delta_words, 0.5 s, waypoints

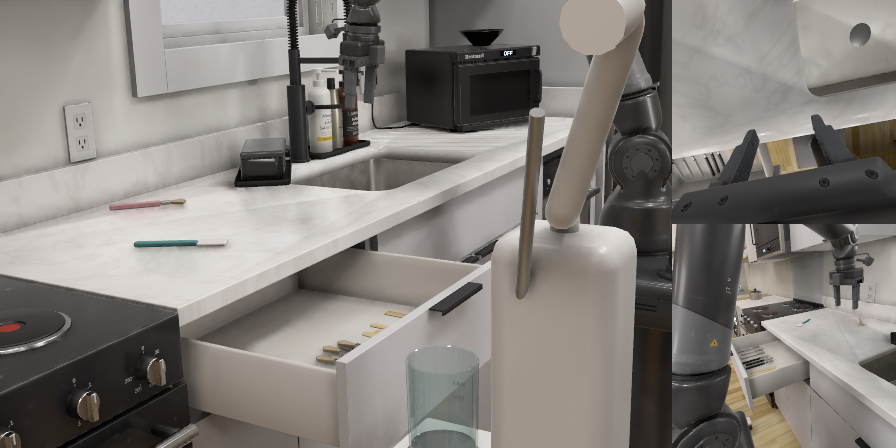R 40 202 1861, -9 99 6, 50 -1 87, 70. Camera 574, -1 24 97, 100 4 0

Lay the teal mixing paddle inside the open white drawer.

R left 127 down 53 near 145 tipaway 6 ccw 11 tipleft 14 close 28
